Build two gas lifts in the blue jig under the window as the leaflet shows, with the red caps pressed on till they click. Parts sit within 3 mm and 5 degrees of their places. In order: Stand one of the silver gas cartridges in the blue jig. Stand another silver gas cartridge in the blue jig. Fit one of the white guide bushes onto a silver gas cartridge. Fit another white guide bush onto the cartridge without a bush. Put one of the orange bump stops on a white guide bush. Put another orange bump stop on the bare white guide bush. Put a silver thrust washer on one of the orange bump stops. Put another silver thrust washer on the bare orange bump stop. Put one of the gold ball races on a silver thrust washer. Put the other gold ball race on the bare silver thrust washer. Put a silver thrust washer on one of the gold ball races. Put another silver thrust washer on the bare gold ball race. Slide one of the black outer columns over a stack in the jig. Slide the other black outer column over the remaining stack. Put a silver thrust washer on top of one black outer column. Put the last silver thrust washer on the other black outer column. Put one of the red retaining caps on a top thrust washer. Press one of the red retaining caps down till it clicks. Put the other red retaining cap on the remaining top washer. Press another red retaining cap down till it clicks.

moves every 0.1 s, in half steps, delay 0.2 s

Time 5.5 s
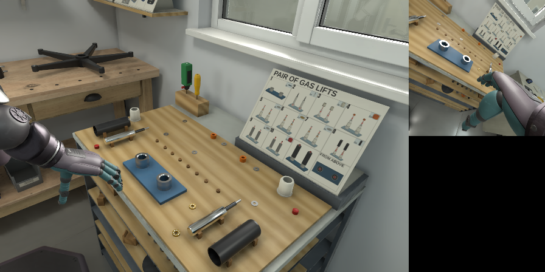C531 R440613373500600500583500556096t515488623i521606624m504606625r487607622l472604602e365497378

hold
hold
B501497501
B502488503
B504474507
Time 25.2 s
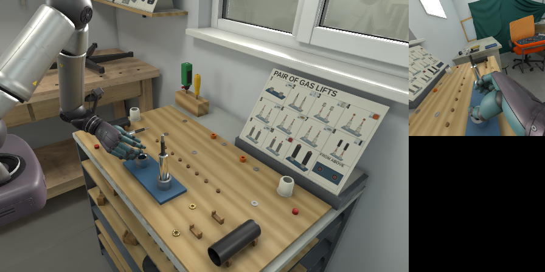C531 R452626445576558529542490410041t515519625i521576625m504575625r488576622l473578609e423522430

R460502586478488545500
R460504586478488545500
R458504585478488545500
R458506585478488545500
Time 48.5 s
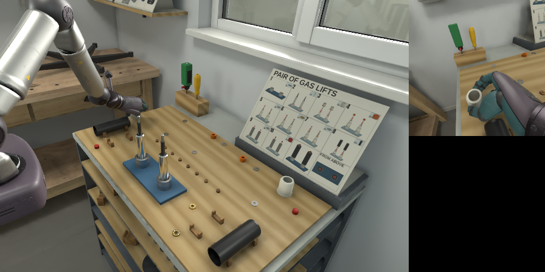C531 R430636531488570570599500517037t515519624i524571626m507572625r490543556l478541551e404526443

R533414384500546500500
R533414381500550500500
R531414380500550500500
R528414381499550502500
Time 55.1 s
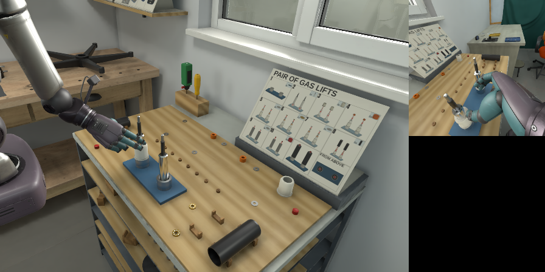C531 R453614431549571551572500430060t515510624i524584626m507584625r490540566l479539559e394496406

R597456396
R612472403498498499500
R621484411
R631498420498498499500
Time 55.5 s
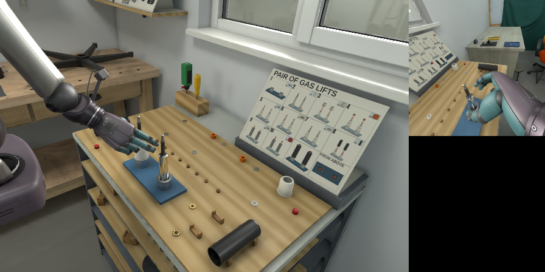C531 R466605415549571551572501431060t515509624i524584626m507584625r490540566l479539559e390491385

R637510430500498500500
R641524442500498500500
R642532455500498500500
R645540469500498500500
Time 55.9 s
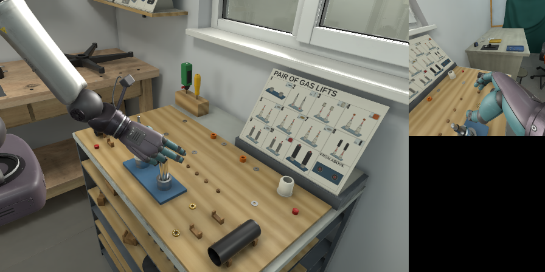C531 R487604403548571552573500432060t515509624i524584626m507584625r490540566l479539559e397492387

R647542482501496498500
R646546493
R647548503503496499500
R645550514
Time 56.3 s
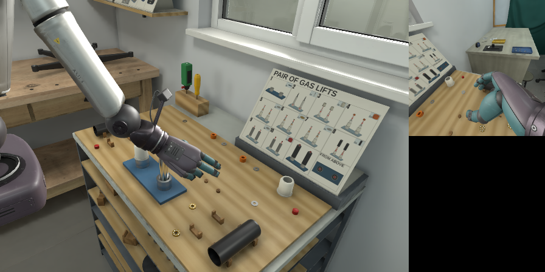C531 R510610398547571552574500433060t515509624i524584626m507584625r490540566l479539559e417498392

R644552523
R641552532501498498500e599584523
R639552538501498498500e593590526
R635552548501496498500e585596526
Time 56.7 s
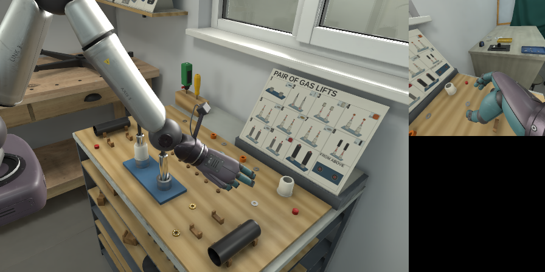C531 R533617399546571553575500434060t515509624i524584626m507584625r490540566l479539559e435509393

R630552552e580600527
R618550556e571598526
R603546554503498499500e559592526
R576540548
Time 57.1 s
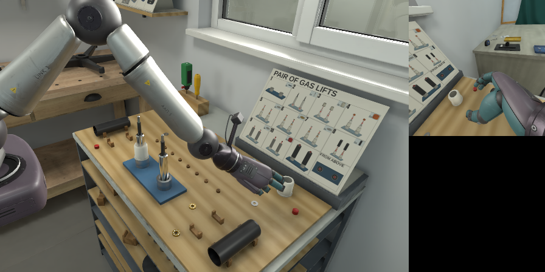C531 R554625405545571554577500436060t515509624i524584626m507584625r490540566l479539559e449523396

R551532539
R527522529
hold
hold
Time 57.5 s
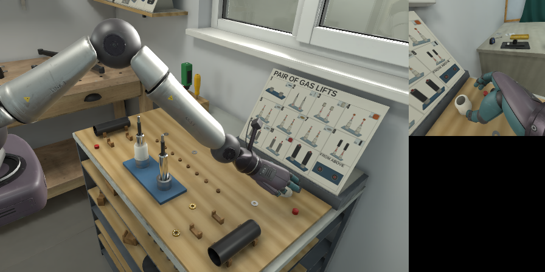C531 R567632412545571555577501436060t515509624i524584626m507584625r490540566l479539559e458536399

hold
R499500502
hold
hold
hold
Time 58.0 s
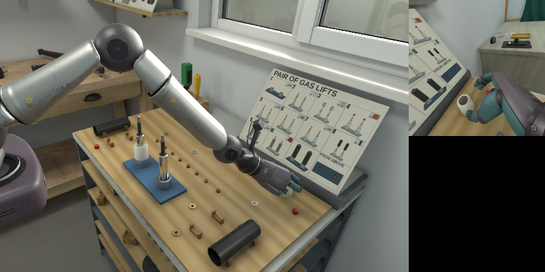C531 R568633413545570555577501436060t515509624i524584626m507584625r490540566l479539559e458537400

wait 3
R497498501
hold
hold
R506510513
R513524525
R522540536500498500500
R528546539
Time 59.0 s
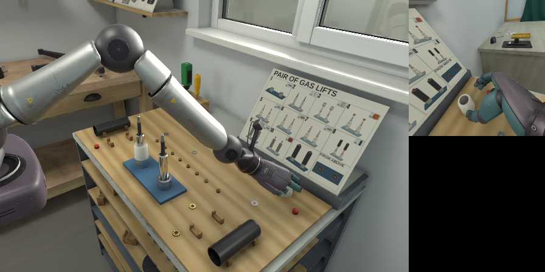C531 R568633414545570555577501436060t515509624i524584626m507584625r490540566l479539559e458538401

R525542535
R521532527
R511520516
hold
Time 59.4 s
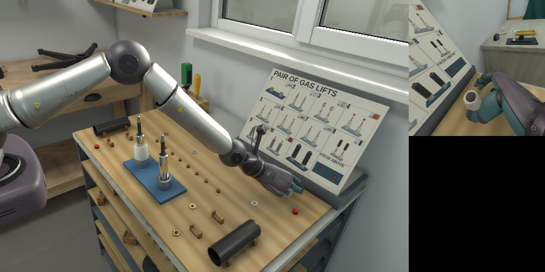C531 R573640420544571555578501437060t515509624i524584626m507584625r490540566l479539559e460546405

hold
Rt500506500i500496500m500495500
hold
Ri500496500m500495500
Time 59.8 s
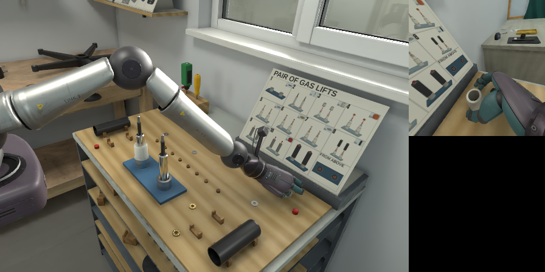C531 R574642422544570555578501437058t515510624i524583626m507583625r490540566l479539559e461550407

Rt500504500i500495500m500495500
Rt500504500i500494500m500495500
Ri500494500m500495500
Rt500504500i500494500m500495500
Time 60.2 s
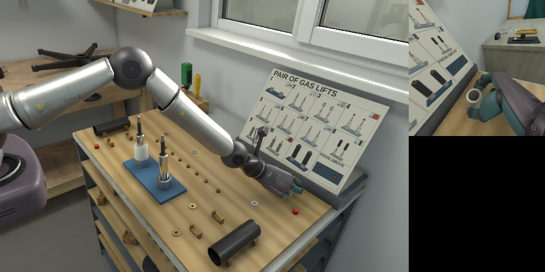C531 R574642422544570555578501437047t515516624i524578626m507577625r490540566l479539559e461550407

Rt500504500i500493500m500495500
Rt500501500i499498500m500499500
Rt500507499i499496499m500497499r500500499l500500499
R497498501t501515497i499493498m499494498r500500497l500500497
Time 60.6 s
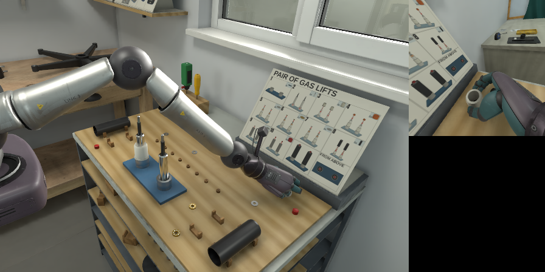C531 R574642422544570555578501437040t515518625i524572626m507573626r490540566l479539559e461550407

Rt501518496i499491497m499492497
Rr500500497l501500497
Rt501518496i499490498m500491497r500500497l501501498
Rm500491498l501501498
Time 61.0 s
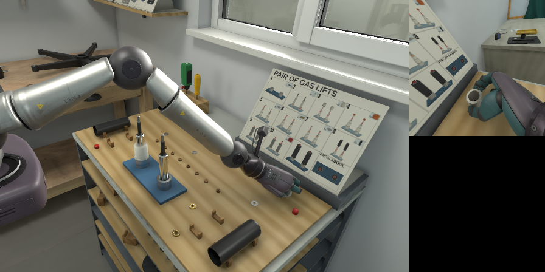C531 R574642422544570555578501437038t515519624i524572625m506572625r490540563l479539557e461550407

Rr500500497l500500498
hold
Rr500501497l500500498
hold
R498496499
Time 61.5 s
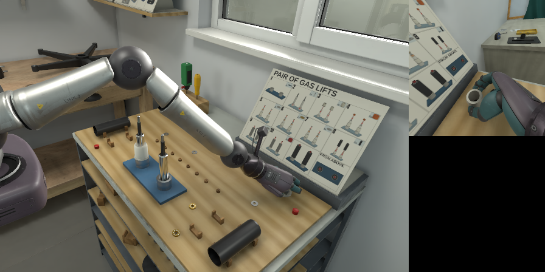C531 R574642422544570555578501437038t515519624i524571625m506572625r490540558l479540553e461550407

R498488499r499501499l500501499
R494476498
R476462497500498500500
R452450493500496500500r500501499l500501499
R422438493500492500500
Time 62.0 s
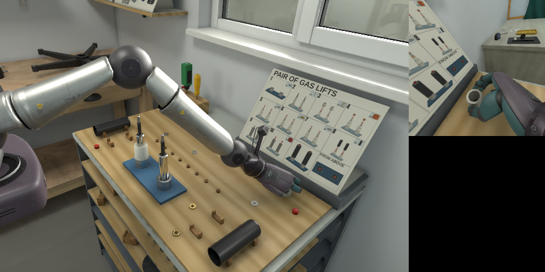C531 R574641422544570555578501437037t515519624i524571625m506572625r490541557l479541552e461549407

R397430491500490500500
R381424493500486500500
R374418493500486500500
R370416496500486500500
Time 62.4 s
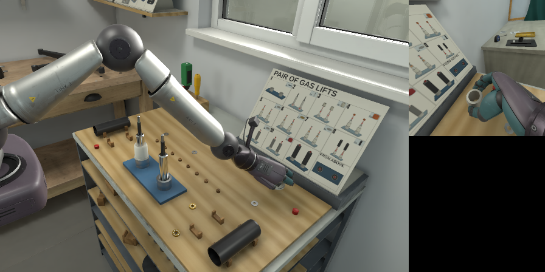C531 R564633421543570557579501439037t515519624i524571625m506572625r490542556l478542551e456536404

R371414499500486500500
R371414499500486500500e406400462
R372412500500486500500e398406459
R372412500502484501500e391412455
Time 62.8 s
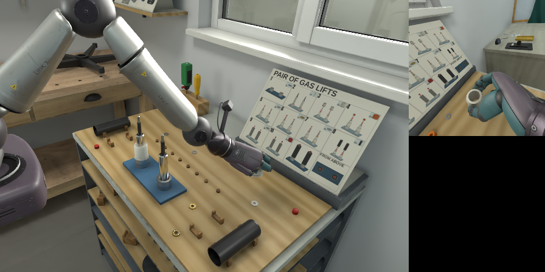C531 R544620420539571559583500445037t515519624i524571625m506572625r490542556l478542551e444518398

R374410501502484501500e383418449
R374412501500486500500e376426445
R372414500500486500500e369434441
R371418499500486500500
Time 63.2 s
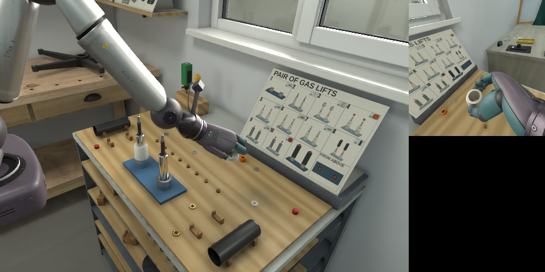C531 R522604420534570563588500452037t515519624i524571625m506572625r490542556l478542551e422500390

R369420497500486500500
R366428498500486500500
R365440497499486502500
R370462496499486502500
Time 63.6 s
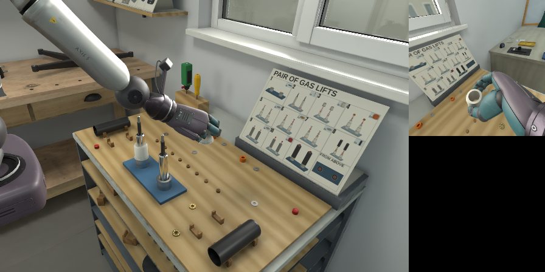C531 R501592420530570565591500458037t515519624i524571625m506572625r490542556l478542551e400492380

R386484494499488502500
R416506494
R446520496502494501500
R473520497
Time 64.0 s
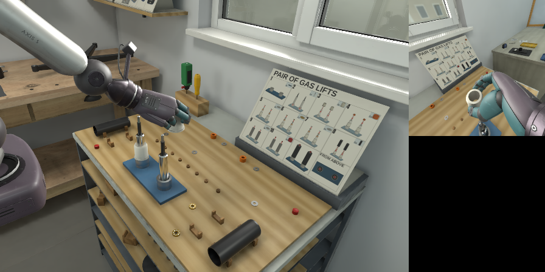C531 R483586420526571566593500464037t515519624i524571625m506572625r490542556l478542551e383490374

hold
R496504500
hold
R498500499
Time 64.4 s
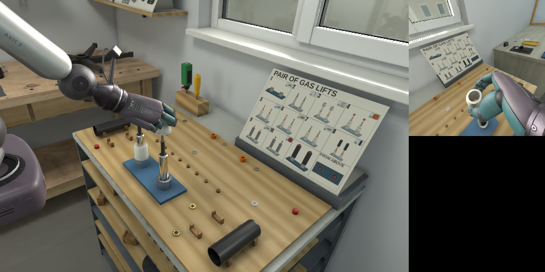C531 R477588419524570567594500466037t515519624i524571625m506572625r490542556l478542551e380491373

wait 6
R501500498
hold
hold
R501512498497500501500
R500528500
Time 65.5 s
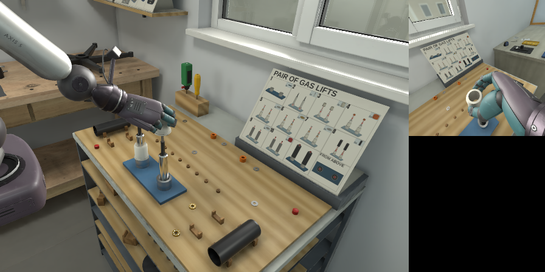C531 R476588419523570567594501467037t515519624i524571625m506572625r490542556l478542551e380491373

R500554500497500501500
R500576500497500501500
R499588497
R499586497
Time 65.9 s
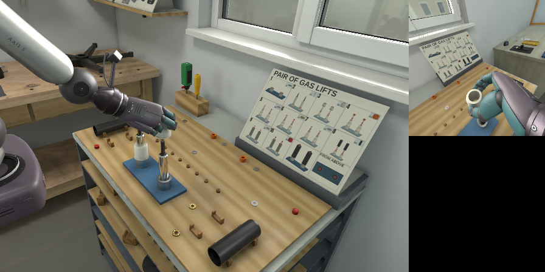C531 R476592420523571566594500467037t515519624i524571625m506572625r490542556l478542551e384490375

R499570497
R499556497
R499550497
R498556499
